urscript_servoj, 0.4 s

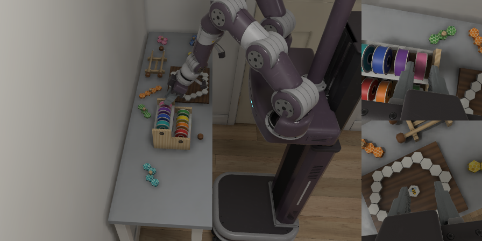R joints 36 33 33 122 -17 -38 -4, 369 -361 123, 49 -13 -86, -26 -96 0, 42. L joints -42 51 3 108 74 -21 -37, 459 -71 147, 50 1 -86, -3 -100 -2, 27. Torso joints 801. Base. Camera 350 891 1106, 4 -66 -75, -100 -6 0
servoj([0.6230, 0.5775, 0.5765, 2.1212, -0.2997, -0.6563, -0.0701]) # right
rq_move(142) # right
servoj([-0.7391, 0.8894, 0.0595, 1.8929, 1.2965, -0.3654, -0.6457]) # left
rq_move(183) # left
set_torso([0.801])
set_base([0.000, 0.000, 0.0000])

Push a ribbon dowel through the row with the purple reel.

servoj([0.6224, 0.5780, 0.5760, 2.1204, -0.2993, -0.6552, -0.0697]) # right
servoj([-0.8066, 0.8908, 0.0715, 1.9099, 1.1201, -0.5197, -0.8529]) # left
rq_move(134) # left
set_base([0.000, 0.000, -0.0003])
